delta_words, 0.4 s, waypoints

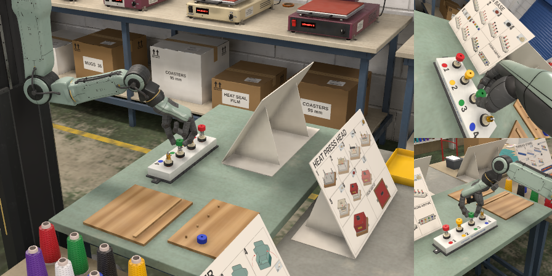R -110 889 1829, -1 100 0, 100 1 3, 19, tips 19 38 149, 31 76 150, 8 76 150, -14 52 67. Base. Camera 988, -1 43 90, 100 2 0

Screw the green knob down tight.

R up 1 away 1 cw 25 close 15t502511497i499493499m500494498r500500500 B500500500
